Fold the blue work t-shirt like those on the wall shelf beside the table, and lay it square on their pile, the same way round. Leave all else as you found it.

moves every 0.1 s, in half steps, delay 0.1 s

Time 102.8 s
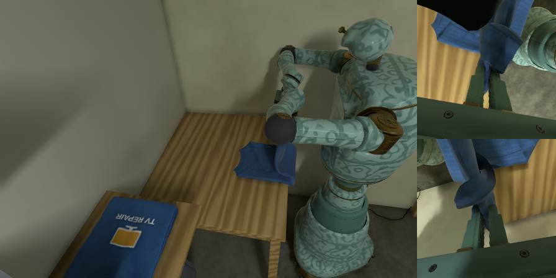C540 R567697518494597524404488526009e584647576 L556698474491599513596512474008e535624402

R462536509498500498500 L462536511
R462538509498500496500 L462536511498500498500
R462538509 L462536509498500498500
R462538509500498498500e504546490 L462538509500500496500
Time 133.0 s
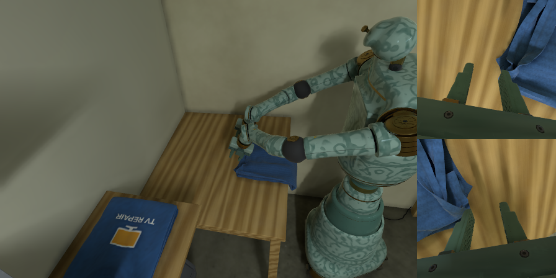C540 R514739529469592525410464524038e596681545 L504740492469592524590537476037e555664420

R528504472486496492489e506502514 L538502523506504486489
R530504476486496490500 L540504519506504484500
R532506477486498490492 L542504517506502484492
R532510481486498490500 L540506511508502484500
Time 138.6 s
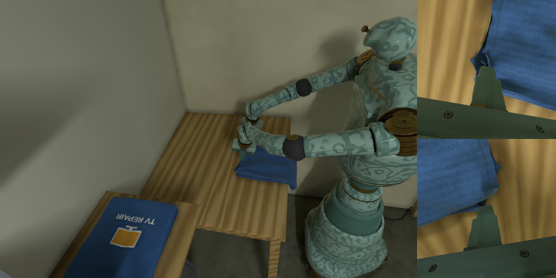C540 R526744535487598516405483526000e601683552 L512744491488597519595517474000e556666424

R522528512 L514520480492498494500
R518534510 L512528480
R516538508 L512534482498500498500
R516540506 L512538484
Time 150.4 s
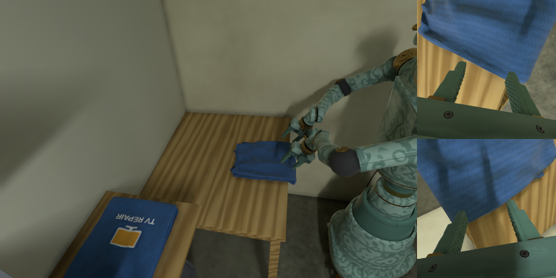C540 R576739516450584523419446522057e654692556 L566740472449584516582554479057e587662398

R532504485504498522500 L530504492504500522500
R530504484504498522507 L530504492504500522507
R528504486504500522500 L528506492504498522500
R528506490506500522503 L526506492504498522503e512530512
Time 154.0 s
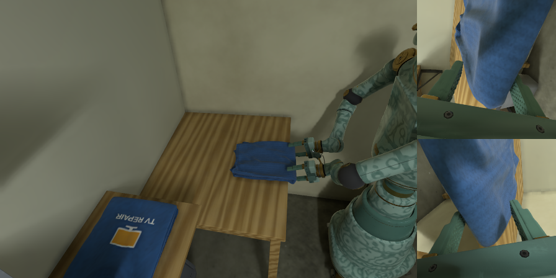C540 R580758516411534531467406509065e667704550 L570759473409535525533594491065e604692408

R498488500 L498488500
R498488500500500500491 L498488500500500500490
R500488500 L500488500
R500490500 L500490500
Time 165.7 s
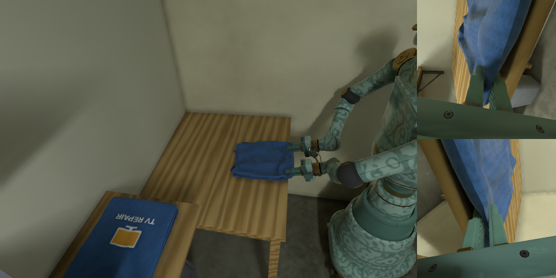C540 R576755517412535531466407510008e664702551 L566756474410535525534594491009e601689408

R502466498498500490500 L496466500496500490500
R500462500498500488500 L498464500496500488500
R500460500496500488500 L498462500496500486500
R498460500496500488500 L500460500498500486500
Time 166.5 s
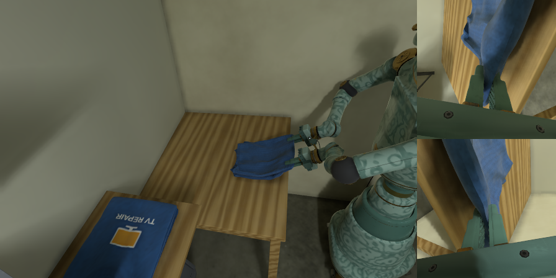C540 R576739517420552529449415513008e662695559 L565740474418553523551585486009e592674402

R498452502496502484500 L498452498494498484500e482458488
R496448502496502484500 L498450500494498484500e484458490
R498448500496500484500 L498448500496500484500e486456490
R498446500496500484500 L498448500496500484500e486456490
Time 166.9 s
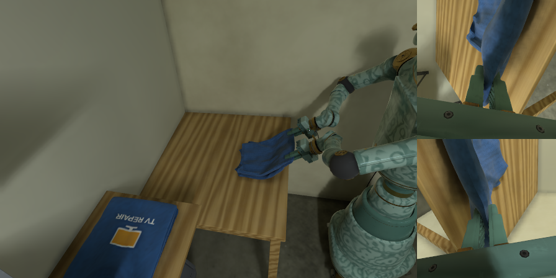C540 R576729517426561528441421516008e660692560 L564731474424562521559579484009e589667400

R496446500496500484500 L496446502496500484500e488454492
R494446500494500484500 L496446502496500484500
R494446502494500484500 L496444500496500484500
R496446502496500484500 L496446500494500484500
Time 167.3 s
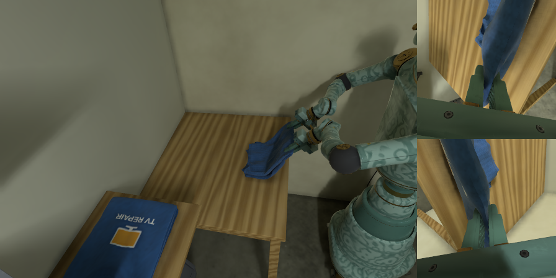C540 R575717517435572525431430519008e654686561 L563718475433572519569570482009e586655397

R496444500496502484500 L496444500494500484500
R496444500496502484500 L496444500496498484500
R496444500496500484500 L496444500496498484500
R498444500496500484500 L498446500496500484500
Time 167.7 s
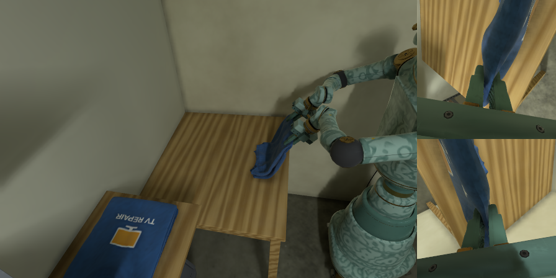C540 R574707517442578523424438520008e650682561 L562708475440579516576562480009e585649396

R498446502496500484500 L498446502494500484500
R498448500496500484500 L498446502494500484500
R498448500496500484500 L500446500496500484500
R498448500496500484500 L500448498496500486500
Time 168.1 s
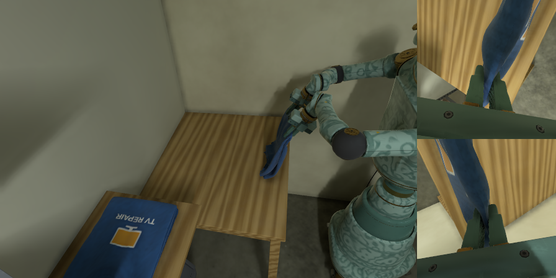C540 R574696517452585521417448522008e643674560 L562697475450586514583552478009e585640396

R498448500494500486500 L500450500496500486500
R500450500494500486500 L500450502496500484500
R500452500496500486500 L500452500496500486500
R498454500498500486500 L500454500496500486500
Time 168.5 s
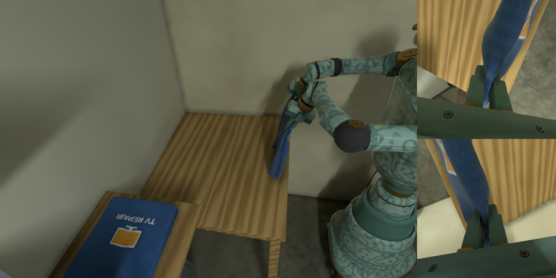C540 R573684518462591517412459523008e637660560 L562685475461591511588541476009e586632397

R498458500496502486500 L498456498496500488500
R500458500496502488500 L498458500496500488500
R500460500496500488500 L500460500496500488500
R500462500498500490500 L502462500498500490500
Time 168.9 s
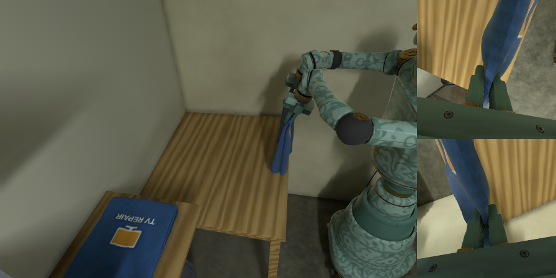C540 R573676517470594516409467525008e635653559 L561677475468594509591533475009e586628398

R500466500498500490500 L502466500498498490500
R500470498498500492500 L500470500498500492500
R502480500498500494500 L500480500498500494500
R502492500
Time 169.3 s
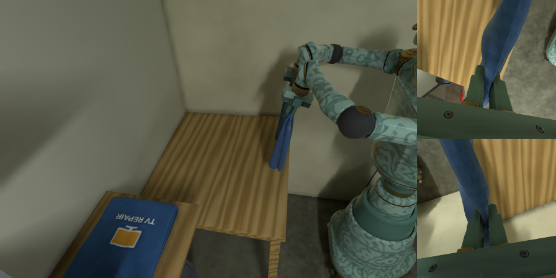C540 R572670517476596514407473525008e633644558 L561671475475596508593526475009e587623400

hold
hold
hold
hold
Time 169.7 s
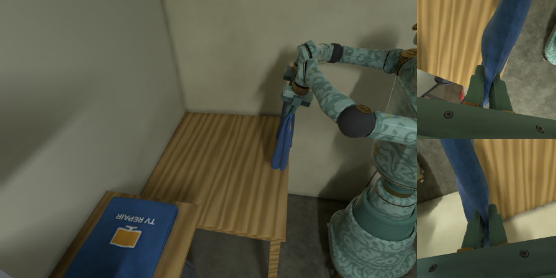C540 R572669517477596514407474525008e632643558 L561670475475597507593526475009e588623400

hold
hold
hold
hold
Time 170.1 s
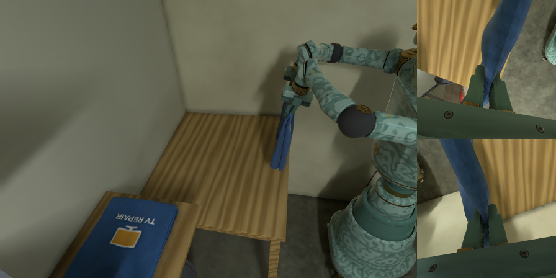C540 R572669518477596514407474525008e633643558 L561670475475597507593526475009e588623400

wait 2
B501501500
B504502500
B506503500
B509504500
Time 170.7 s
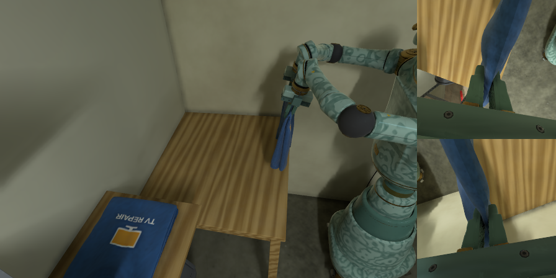C540 R572669517477596514407474525008e632643558 L561670475475597507593526475009e587623400

B511505500
B514506500
B516507500
B518509500
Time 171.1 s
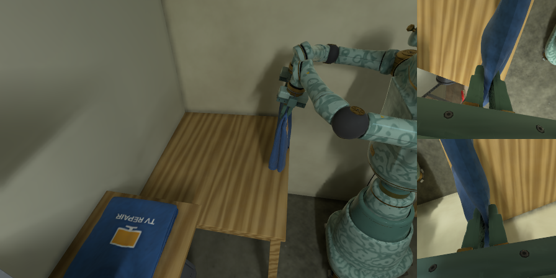C540 R567669517477596514407474525008e627643557 L555670474475597507593526475009e582623399

B520510500
B521510500
B523510500
B524511500
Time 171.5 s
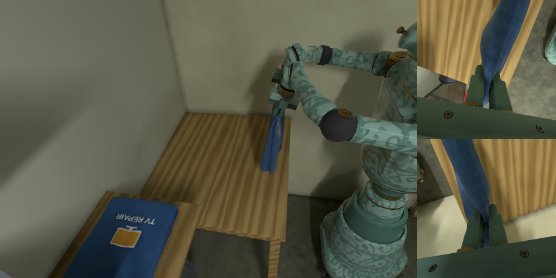C540 R558669515477596514407474525008e618643555 L546670472475597507593526475009e573623398

B525512500
B525512500
B526512500
B526512500
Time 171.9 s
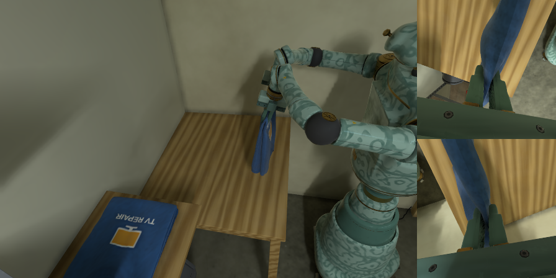C540 R545669512477596514407474525008e604643553 L533670470475597507593526475009e559623395

B526512500
B525512500
B525512500
B524511500
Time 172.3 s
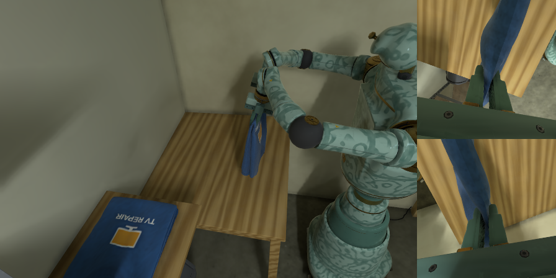C540 R535669511477596514407474525008e595643551 L523670468475597507593526475009e550623393

B522511500
B520510500
B520509500
B518508500
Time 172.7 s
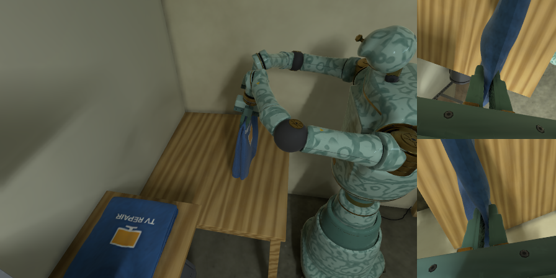C540 R523669509477596514407474525008e582643549 L512670466475597507593526475009e537623391

B516507500
B513506500
B511505500
B508504500
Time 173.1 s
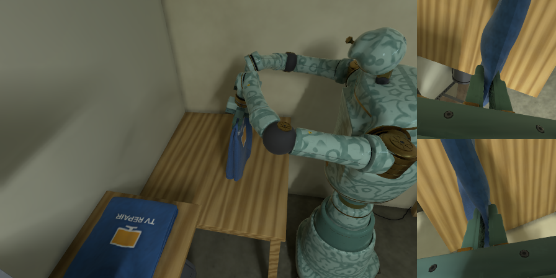C540 R517669508477596514407474525008e577643548 L505670465475597507593526475009e532623390

B505503500
B503502500
hold
hold
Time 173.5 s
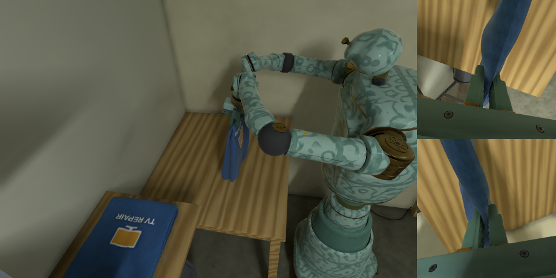C540 R514669507477596514407474525008e574643547 L502670464475597507593526475009e529623390

hold
hold
hold
hold
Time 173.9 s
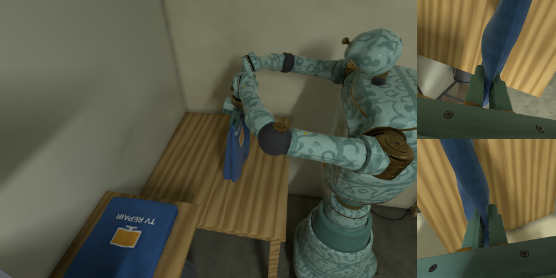C540 R514669507477596514407474525008e574643547 L502670464475597507593526475009e529623390

hold
hold
R508498490500504498500 L500498492500504498500
R514498480498510496500 L500498484498510496500
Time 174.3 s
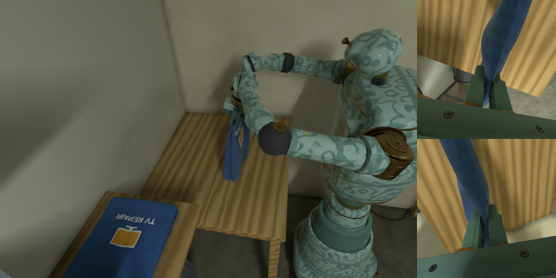C540 R514669507477596514407474525008e574643547 L502670464475597507593526475009e529623390

R518498472498514496500 L500498478498514496500
R520498472498514496500 L500498476498514496500
R520498470498514494500 L498500478498516494500
R523498468496516494500 L498500478496516494500
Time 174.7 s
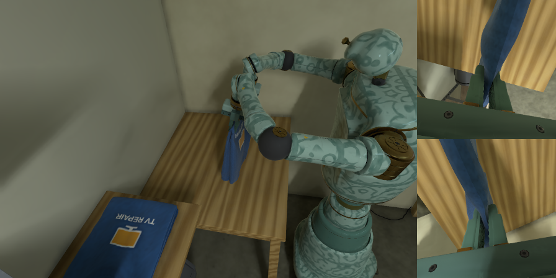C540 R518669501481597515409477535008e573638545 L502670460479597508591523465009e528625385

R523498464496518492500 L498498476496516492500
R523498462496518492500 L498498474496516492500
R523498460496518492500 L498498474496518492500
R523500460496518492500 L498498474496520494500
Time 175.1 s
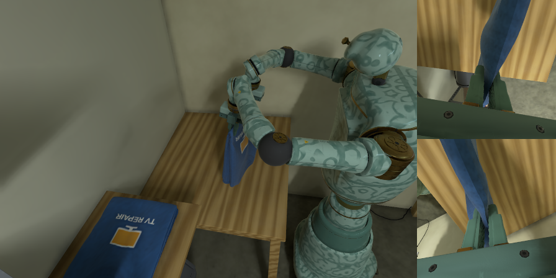C540 R522669495488598514413482545008e571634543 L501670456484598508588518455009e528626382

R525498458496520492500 L498498474496520492500
R525498456494520492500 L498500474494520492500
R525498452494520492500e488488476 L498500472494520492500
R523498452492520492500 L498498472492522492500
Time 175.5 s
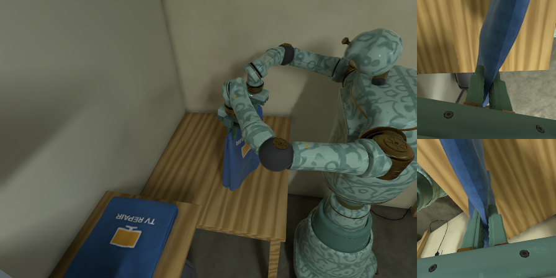C540 R526669486495599513419488558008e569629538 L501670450491599507581511442009e528627379

R523498450492522492500 L496498472492522492500
R523498450492522492500 L498498472492522492500
R523498448492522492500 L498498472492522492500
R523498446490522492500 L498498472490522492500
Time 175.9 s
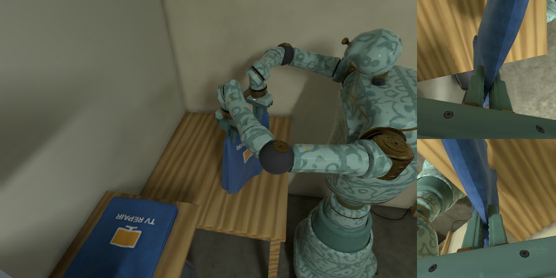C540 R531669476502600508429496570008e567626533 L500670444497600503571504430009e528628377

R521498444490524492500 L498498472490522492500
R521498444490522492500 L498498474490522492500
R519498444488522494500 L498498472490524494500
R519500442488524494500e490510480 L500498472488524494500
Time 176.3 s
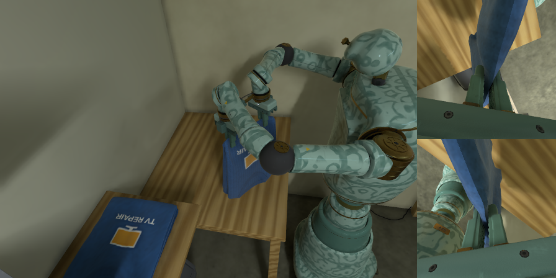C540 R535669464509600500442505581008e565624527 L499670438503600496559495419009e528628376

R519500442488524494500 L500498472488522494500
R517498442488522494500 L500498474488522494500
R515498440486522494500 L500500474486524494500
R515500440486524494500 L502500474486524494500
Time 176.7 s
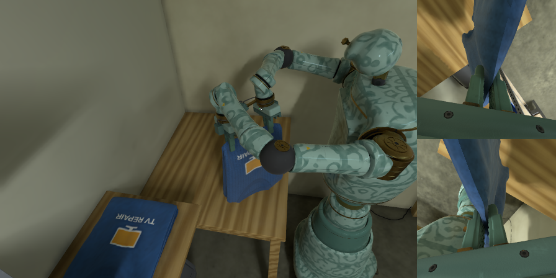C540 R539669451513599489458515590008e563625521 L499670432506599486542484411009e528626376

R515500440486524494500 L502500474486522494500
R513500442486524496500 L500500472486522496500e504482500
R511500440484522496500 L500500472484522496500e508472500
R511500440484522498500 L502500474484522496500e508474500
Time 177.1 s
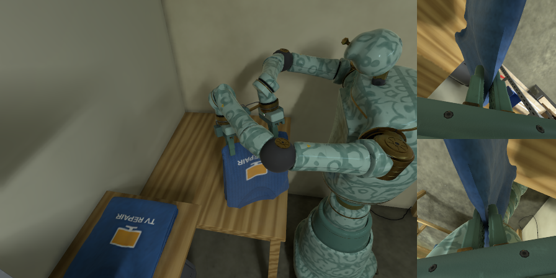C540 R542670440514597479473524593008e561626518 L499671427507597476528475407009e529625376

R509500442484522498500 L504500476484522498500e506478502
R509500442484522498500 L504500476484522498500e508476500
R509502444484520498500 L504500476486522498500e508476498
R507502444484520500500 L504500476486520498500e508478498
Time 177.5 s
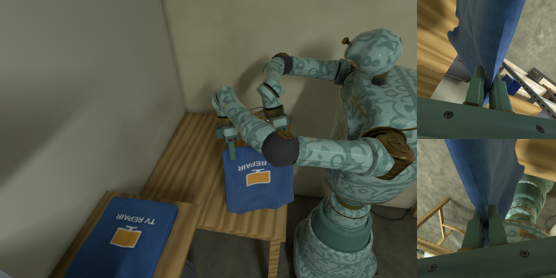C540 R543670427511593466489535593008e560629514 L499671422504593464512464407009e530619377

R505500446484520500500 L502500474484520500500e506484498
R505500446484520500500 L504502476484520500500e506486496
R503500450486520500500 L504500478486518500500e506484498
R503502452486518502500 L504502478486516500500e506488494
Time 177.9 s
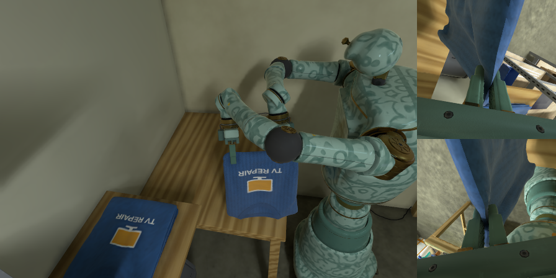C540 R544671415506589455502545589008e559632510 L500672416499589454498454411009e531616376

R503502452486516502500 L504502480486516502500
R503502454486516502500 L504502480486516502500
R501502458486516502500 L504500480488516502500e506486494
R501500460488516504500 L504500480488516502500e506486496
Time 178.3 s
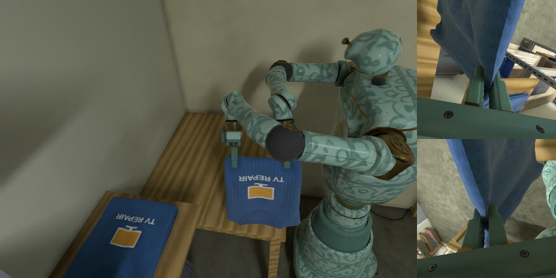C540 R544671405499584446512554584008e558633506 L501672412492584447488446417009e532614375

R501500462488514504500 L506500484488514502500e504492496
R501500466490512502500 L506502484490512502500e502496496
R500500480492508502500 L502500490494506502500e502496496
hold
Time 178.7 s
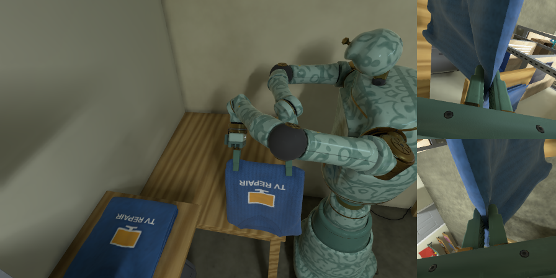C540 R544672397492580440520560577008e558634502 L501673408485579441480439423009e533612374

hold
L502498502
hold
hold
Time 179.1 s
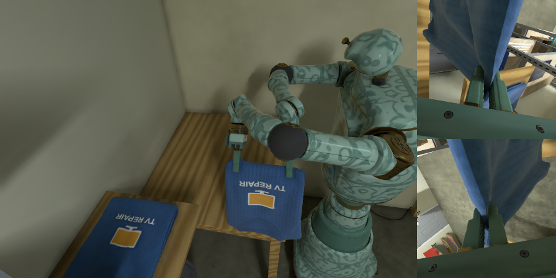C540 R544672396491579439520562576008e558635502 L501673408484579441480438424009e533612374

hold
hold
hold
hold
